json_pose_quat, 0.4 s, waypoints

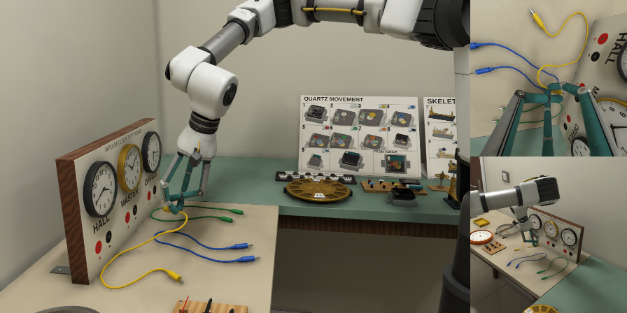R 556 -218 89, 31 -14 -94, 85 -41 34, 14, tips 0 28 181, 6 1 199, -6 1 199. Camera 405 567 433, 3 -96 -27, -100 -3 0
{"arm": {"position": [0.556, -0.218, 0.089], "rotation": [0.144, 0.833, 0.525, 0.094], "gripper": 0.014, "thumb": [0.000, 0.028, 0.181], "index": [0.006, 0.001, 0.199], "middle": [-0.006, 0.001, 0.199]}}

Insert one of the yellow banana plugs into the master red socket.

{"arm": {"position": [0.600, -0.234, 0.067], "rotation": [0.130, 0.751, 0.637, 0.116], "gripper": 0.031, "thumb": [0.000, 0.027, 0.181], "index": [-0.018, -0.003, 0.189], "middle": [0.020, -0.001, 0.188]}}
